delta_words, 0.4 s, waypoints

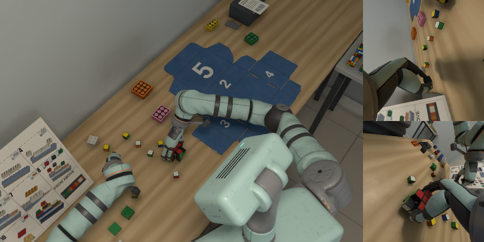R -35 1149 608, 0 100 -1, -62 0 -78, 59, tips 13 3 105, 20 75 106, 6 74 106. L -253 1112 523, -53 84 2, -10 -3 -99, 6, tips 14 -26 104, 14 -52 105, 5 -38 53. Base. Camera 1185, -1 84 54, 100 1 0

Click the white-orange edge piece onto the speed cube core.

R down 2 tipaway 0 close 24t505551483i498473496m499473492 L right 0 close 6t501489497i501511497m500500500 B500500500
